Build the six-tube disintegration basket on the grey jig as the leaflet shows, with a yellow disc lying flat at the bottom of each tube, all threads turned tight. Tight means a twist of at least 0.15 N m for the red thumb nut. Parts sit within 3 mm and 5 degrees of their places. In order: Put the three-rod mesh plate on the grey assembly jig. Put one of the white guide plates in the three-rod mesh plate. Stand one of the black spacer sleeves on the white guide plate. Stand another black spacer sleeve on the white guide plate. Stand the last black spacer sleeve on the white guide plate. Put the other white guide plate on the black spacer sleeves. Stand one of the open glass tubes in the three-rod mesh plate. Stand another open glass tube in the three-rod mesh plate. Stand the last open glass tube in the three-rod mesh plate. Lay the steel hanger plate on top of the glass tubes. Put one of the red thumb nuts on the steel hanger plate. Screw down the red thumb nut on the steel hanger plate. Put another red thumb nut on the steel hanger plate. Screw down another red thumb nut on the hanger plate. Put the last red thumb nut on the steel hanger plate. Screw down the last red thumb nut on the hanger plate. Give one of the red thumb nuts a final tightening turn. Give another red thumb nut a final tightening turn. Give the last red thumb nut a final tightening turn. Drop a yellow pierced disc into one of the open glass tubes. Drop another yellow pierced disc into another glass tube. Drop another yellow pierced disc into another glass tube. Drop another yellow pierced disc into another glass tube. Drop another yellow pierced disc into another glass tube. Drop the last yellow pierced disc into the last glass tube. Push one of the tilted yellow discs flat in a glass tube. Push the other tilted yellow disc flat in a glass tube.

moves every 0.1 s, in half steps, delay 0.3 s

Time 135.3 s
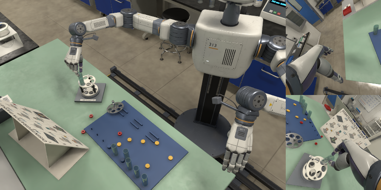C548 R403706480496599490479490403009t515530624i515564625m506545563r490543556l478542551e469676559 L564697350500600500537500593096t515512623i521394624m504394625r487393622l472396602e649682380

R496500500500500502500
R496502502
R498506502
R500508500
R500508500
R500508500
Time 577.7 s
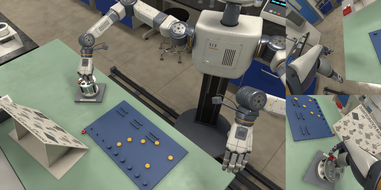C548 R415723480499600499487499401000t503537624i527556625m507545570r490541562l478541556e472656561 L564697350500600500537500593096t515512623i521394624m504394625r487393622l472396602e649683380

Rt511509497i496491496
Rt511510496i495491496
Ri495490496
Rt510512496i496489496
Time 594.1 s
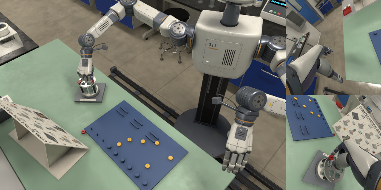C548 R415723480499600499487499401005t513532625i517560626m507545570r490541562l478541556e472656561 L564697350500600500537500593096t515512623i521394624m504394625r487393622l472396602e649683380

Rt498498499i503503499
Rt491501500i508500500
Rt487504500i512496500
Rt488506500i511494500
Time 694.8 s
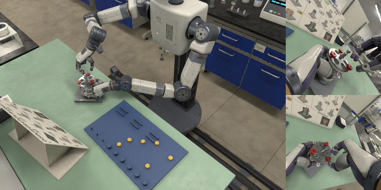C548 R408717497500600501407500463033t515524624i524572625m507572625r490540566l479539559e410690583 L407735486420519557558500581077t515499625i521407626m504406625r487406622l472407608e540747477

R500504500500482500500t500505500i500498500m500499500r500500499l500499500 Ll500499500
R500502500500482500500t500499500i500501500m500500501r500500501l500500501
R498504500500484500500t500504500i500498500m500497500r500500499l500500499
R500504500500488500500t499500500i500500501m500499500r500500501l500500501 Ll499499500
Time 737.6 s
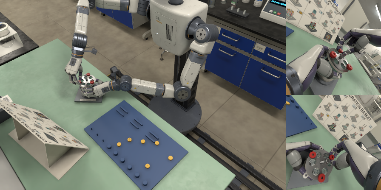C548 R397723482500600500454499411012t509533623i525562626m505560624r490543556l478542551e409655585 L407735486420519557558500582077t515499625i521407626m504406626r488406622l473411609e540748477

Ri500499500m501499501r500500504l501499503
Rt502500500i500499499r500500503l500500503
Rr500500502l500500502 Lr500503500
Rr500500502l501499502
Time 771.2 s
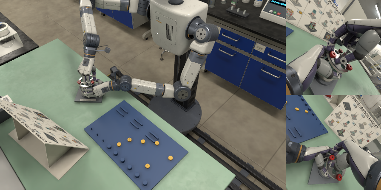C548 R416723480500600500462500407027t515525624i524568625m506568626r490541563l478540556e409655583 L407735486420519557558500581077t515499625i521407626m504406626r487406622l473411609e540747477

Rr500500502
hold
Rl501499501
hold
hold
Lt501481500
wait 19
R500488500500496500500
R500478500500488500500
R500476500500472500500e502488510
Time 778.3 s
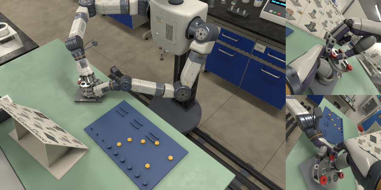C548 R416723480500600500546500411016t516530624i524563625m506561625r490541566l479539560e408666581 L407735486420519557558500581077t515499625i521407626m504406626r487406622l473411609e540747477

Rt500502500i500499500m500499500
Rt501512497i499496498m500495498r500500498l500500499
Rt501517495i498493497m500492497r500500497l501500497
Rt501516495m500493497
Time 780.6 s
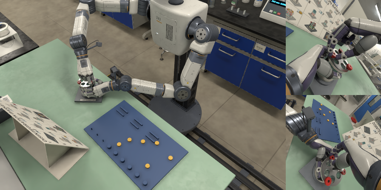C548 R416723480500600500523500403009t512534624i524556625m507559625r490543556l478542551e408662584 L407735486420519557558500581077t515499625i521407626m504406626r487406622l473411609e540747477

R500498500500526500500t508529487i496487494m500484492
R498498500500526500500t509531486i496486494 Li500511500
R500500500500526500500t510531486m498483491
R500500502500526500500t511531486
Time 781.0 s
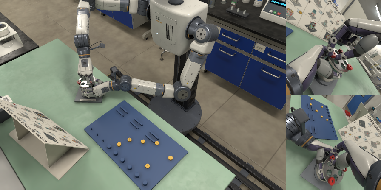C548 R416723480500600500504500400008t511535623i524556625m507560625r490543556l478542551e409658585 L407735486420519557558500581077t515499625i521407626m504406626r487406622l473411609e540747477

R498498500502522500500
R496498500502516500500t514531486m500482491 Li500510501
R498500500500512500500
R498500502500510500500
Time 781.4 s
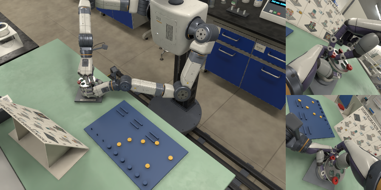C548 R416723480500600500488500401007t509535623i523555624m505560625r490543556l478542551e409655584 L407735486420519557558500581077t515499625i521407625m504406626r487406622l473411609e540747477

R498498502500510500500t515531485m497481490 Li500511501
R498498502502508502500
R500500502502510502500t516532485e502488496
R500500502500510500500t517531485m495480489
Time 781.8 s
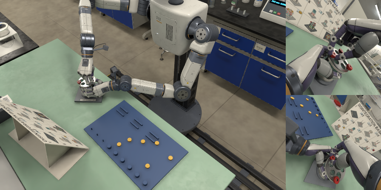C548 R416723480500600499481499402008t509535623i524555624m509561625r490543556l478542551e409655584 L407735486420519557558500581077t515499625i521407626m504406626r487406622l473411609e540747477

R500498500500510500500
R498498500500508500500
R498498500502508500500t507530486m504489495
R500498498500510500500
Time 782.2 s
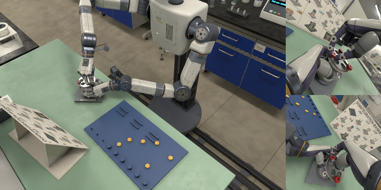C548 R416723480500600499476499403007t510535623i524555625m503559625r490543556l478542551e410653584 L407735486420519557558500581077t515499625i521407626m504406626r487406622l473411609e540747477

R500500500500498500500
L500500500
hold
R502500498
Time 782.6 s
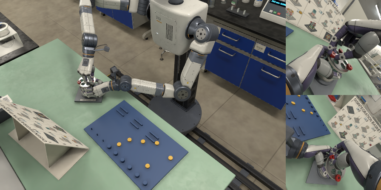C548 R416723481500600499472500404005t511537623i525558626m504556624r490543556l478542551e410653584 L407734486420519557558500581077t515499625i521407626m504406626r487406622l473411609e540747477

hold
hold
Li499511500
Rt507528487
Rt506520492i496488495m501492496r500500502l500499501
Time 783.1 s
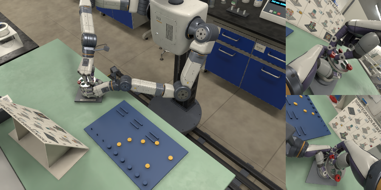C548 R416723481500600499474500403005t511537623i525559626m504556624r490543556l478542551e410654584 L407734486420519557558500581077t515499625i521407625m504406626r487406622l473411609e540747477

Rt505503499i498499498m501501499r500499504l501499503 Li500510501r501503500
Rt504491501i499507499m501510501r500498508l501497506
Rt503488502i499508500m502511502r500499505l501499505
Rt503488501i499507500m502512502l500499503 Lr500503500
Rt501494501i499504501m502505501r500500502l500500502
Rt500499500i499501500m501500500
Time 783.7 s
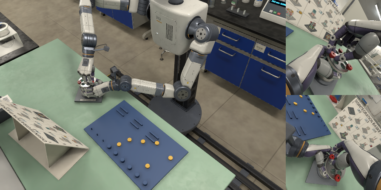C548 R416723480500600500474500403019t515530624i525565625m505565625r490541563l479539556e410654584 L407735486420519557558500581077t515499625i521407625m504406626r488406622l473411609e540747477

Rr500500502l500500502 Lr500504500
Rr500500502
Lt501481500
Rt500501500r500499501l501500501
Li499510501
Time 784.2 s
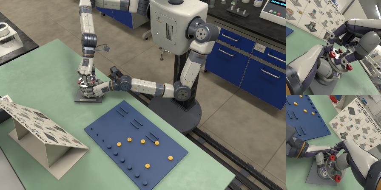C548 R416723480500600500474500403028t515525624i524568625m506568626r490541565l478539559e410654583 L407735486420519557558500581077t515499625i521407626m504406626r488406621l473411609e540747477

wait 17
Lm500505499
hold
Lt501480500
hold
hold
hold
hold
hold
hold
R500488500500496500500
R500476500500488500500
R500476500500472500500
R500486500500456500500
R498490498500444500500
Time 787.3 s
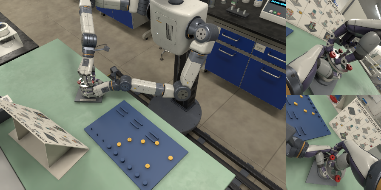C548 R416723480500600500475500403027t515526624i524568625m506568626r490540566l479539560e410653584 L407735486420519557558500581077t515499625i521407626m504406625r487406621l473411609e540747477

R498490498500442500500
R500492498500444500500
R500494498500448500500e495528486
R500502498500460500500
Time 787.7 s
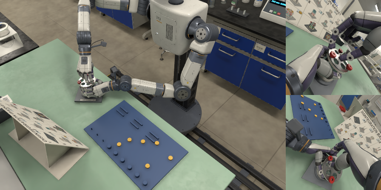C548 R416719480500600500506500400027t515526624i524568625m506568626r490540566l479539560e409657585 L407735486420519557558500581077t515499625i521407626m504406625r487406621l473411609e540747477

R500508498500476500500
R500508500500488500500
hold
hold
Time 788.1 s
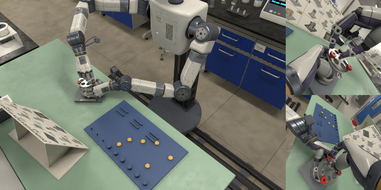C548 R416718480500600500534500406027t515526624i524568625m506568626r490540566l479539560e408661583 L407735486420519557558500581077t515499625i521407626m504406625r487406621l473411609e540747477

hold
hold
hold
hold
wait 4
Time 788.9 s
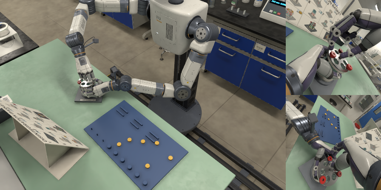C548 R416719480500600500539500408027t515526624i524568625m506568626r490540566l479539560e408662582 L407735486420519557558500581077t515499625i521407626m504406625r487406621l473411609e540747477

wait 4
R500510498 Lt502481500
R500520498500502502500 Lm500505500
R500524500
R500520500
Lr500504501
R500506500
hold
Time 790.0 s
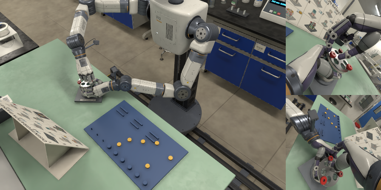C548 R415722480499600500538500408027t515526624i524568625m506568626r490540566l479539560e408663582 L407735486420519557558500581077t515499625i521407626m504406625r487406621l473411609e540747477

Lt501481500r500503500
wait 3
Rt500504500i500496500m500495500 Lr500504500
Rt500505500i500495500m500494500
Ri500495500m500494500
Rt499504500i500495500m500494500
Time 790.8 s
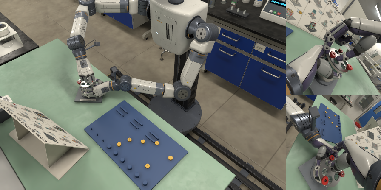C548 R415723480499600500538500408027t515526624i524568625m506568626r490540566l479539560e408664582 L407735486420519557558500581077t515499625i521407626m504406625r487406622l473411609e540747477

Rt499504500i500495500m500494500
Rt500499500i500495500m500494500
Ri500495500m500499499
Rt500507498i500498499m500496498
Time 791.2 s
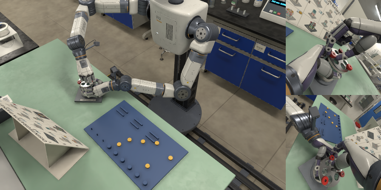C548 R415723480499600500538500408016t515530625i524562625m506561626r490540566l479539560e408664582 L407735486420519557558500581077t515499625i521407626m504406625r487407621l473411609e540747477

Rt501521493i499493497m499490495r500500498l500500498
Rt503532488i497488495m499485493r500500497
Rt502525491i498490496m499487494r500500497l501500497
Ri498489496r500500497
Rt501523491r500500497l501501497
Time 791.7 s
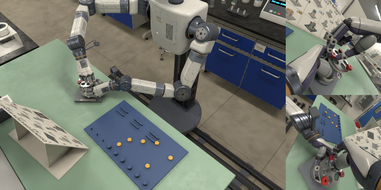C548 R415723480499600500538500408012t515531624i524558625m506559626r490540566l479539559e408664582 L407735486420519557558500581077t515499625i521407626m504406625r487407621l473411609e540747477

Rr500500497
hold
Rr500500497l500500498
hold
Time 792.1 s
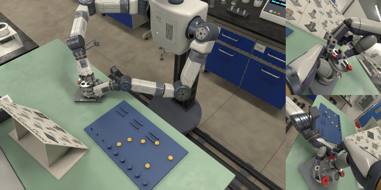C548 R415723480499600500538500407010t516533624i524558625m506558626r490540561l479540555e408664582 L407735486420519557558500581077t515499625i521407626m504406625r487407621l473411609e540747477

hold
Rt500523491r500501498l500501498
hold
Lt500481500
R500500500500506500500r499501499l500501499
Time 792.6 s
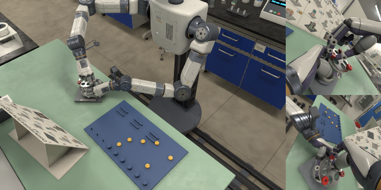C548 R415723480499600500538500407010t516533624i524558625m506558626r490540558l479540552e408664582 L407735486420519557558500581077t515499625i521407626m504406625r487407621l473411609e540747477

R500500500500514498500
R500498500500522498500e502480506
R500498500500524500500r500502499
R500498500500526500500 Lt501481500
R500500500500526500500
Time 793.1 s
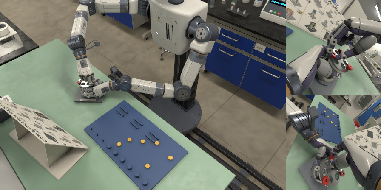C548 R415723480500600500534500406010t516533624i524558625m506558626r490541556l478542551e408664583 L407735486420519557558500581077t515499625i521407626m504406625r487406621l473411609e540747477

R500500500500526500500
R500498500500526500500
R500500500500526500500
R500498500500526500500
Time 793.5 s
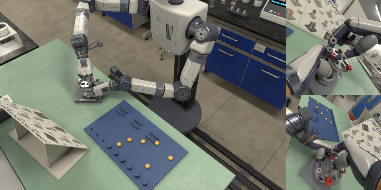C548 R415723480500600500518500402009t514533624i524558625m506559626r490543556l478542551e409660584 L407735486420519557558500581077t515499625i521407626m504406625r487406621l473411609e540747477

R500500502500526500500t506522492
R500498502500526500500e504478498
R500500502502526500500t508524491i497490496m499485493 Lt500481500r501504501
R500500500502526500500t509527489i497488495m499483491
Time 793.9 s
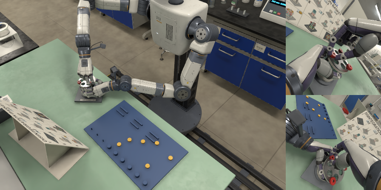C548 R416723480500600500500500400009t511534624i524557625m506559626r490543556l478542551e409656584 L407735486420519557558500581077t515499625i521407626m504406625r487406621l473411609e540747477

R500500500500522500500t510530487i497487494m499481490
R500498500500516502500t511531486i497486494 Lr500503500
R498498502500512500500t512531486
R500498500500510500500t513531486
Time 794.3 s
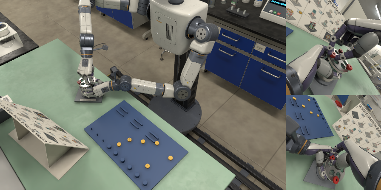C548 R416723480500600500483500401008t510535623i524556625m506559626r490543556l478542551e410653583 L407735486420519557558500581077t515499625i521407626m504406625r488406622l473411609e540747477

R500498500500508500500 Lr500504500
R500500500502508500500
R500498500502508500500t514531486
Rt515531485m499480489
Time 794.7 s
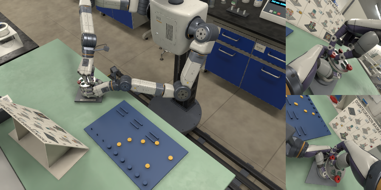C548 R416723480500600500474500403007t510535623i525555624m506559626r490543556l478542551e410652583 L407735486420519557558500581077t515499625i521407626m504406625r487406622l473411609e540747477

R500500500500500500500 L500500500t501481500
Rt516531485i495486493
hold
hold
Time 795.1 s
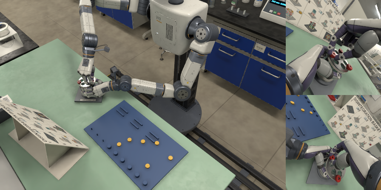C548 R416723480500600500470500404007t510535623i525555624m506559626r490543556l478542551e410652582 L407735486420519557558500581077t515499625i521407626m504406625r487407622l473411609e540747477

hold
Rt518532485
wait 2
Rt514528488i497488495m498482491
Rt507512497i499495498m499492497
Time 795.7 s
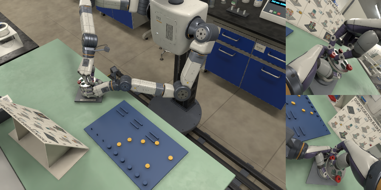C548 R416723480500600500472500404008t510534624i523556625m508560626r490543556l478542551e410652583 L407735486420519557558500581077t515499625i521408626m504406625r487407621l473411609e540747477

Rt500499500i500501500m500501500
Rt500497500i500503500m499503500
Rt501496500i500505500m500504500
Rt503491500i499510500m500509499r500499504l500499503
Rt504493500i500511500m499507499
Rt504496500i500506500m499503499r500498507l501498506
Rt503500501l500499504
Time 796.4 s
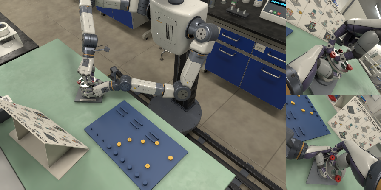C548 R416723480500600500471500404020t510529624i524563625m507565626r490543557l478541551e410652583 L407735486420519557558500581077t515499625i521407626m504406625r487407621l473411609e540747477

Ri500499501r500501503l500500503
Rr500500502l500500502
Ri500499500r500500502
hold
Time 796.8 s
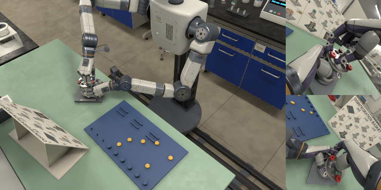C548 R416723480500600500471500404028t514525624i524569625m506569625r490541563l478540557e410652583 L407735486420519557558500581077t515499625i521407626m504406625r487407621l473411609e540747477

Rr500499501l500500501
Rr500499501
hold
hold
Rl501499501
hold
hold
hold
Li500509500
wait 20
Li499509501
hold
hold
R500490500 Lt501484501i500508501
R500478500 Lt500493500i500503500m500502500r500502500l500499500
R500460500 Lt500501500i500499500m500499500r500499500
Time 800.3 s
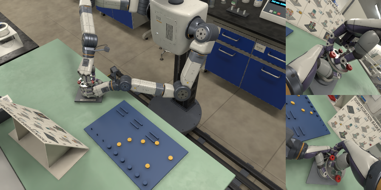C548 R416723480500600500471500404027t515525625i524568625m506568625r490540566l479539560e410652583 L407735486420519557558500581077t515499625i520407625m504406625r487406621l473411609e540747477

R500452500 Lt500502500i500497500m500497500r500497500l500497499
R502444500 Lt500504500i500495500m500495500r500495500l500496498
R500442500 Lt500511499i500492500m500488500r500489500l499488494
R500446498e508472504 Lm500490500r500490500
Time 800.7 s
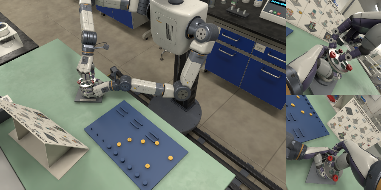C548 R416718480500600500471500404027t515525625i524568625m506568625r490540566l479539560e410651583 L407735486420519557558500581080t515501624i521406625m504405625r487406621l473410609e540747477

R500458500 L502500498i500494499
R500476500 L518496489i500497499l499494497
R500490500 L533492477i500497499l499494497
L547490466i500498499
